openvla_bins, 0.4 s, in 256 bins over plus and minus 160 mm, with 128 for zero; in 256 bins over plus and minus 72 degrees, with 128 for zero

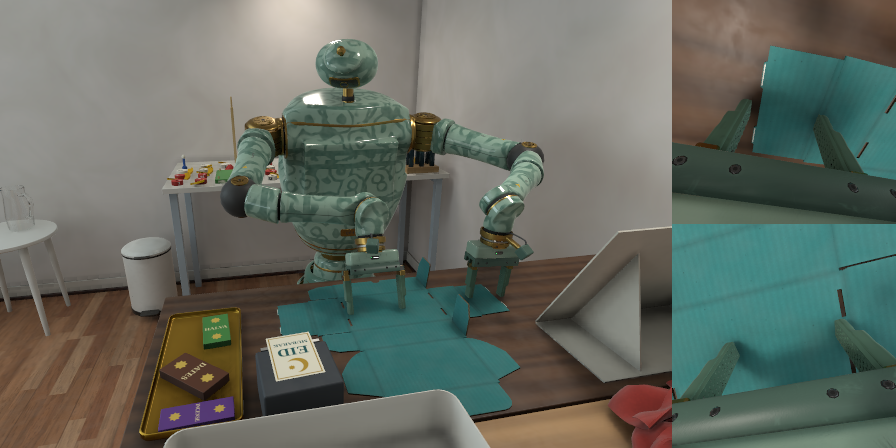R 89 181 970, 9 99 -6, -98 7 -20, 107. L 349 157 1026, -6 95 32, -98 1 -21, 70. Base. Camera 518, 0 -94 -34

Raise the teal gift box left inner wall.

128 128 128 128 128 128 248 128 135 130 128 128 128 162 128 128 128
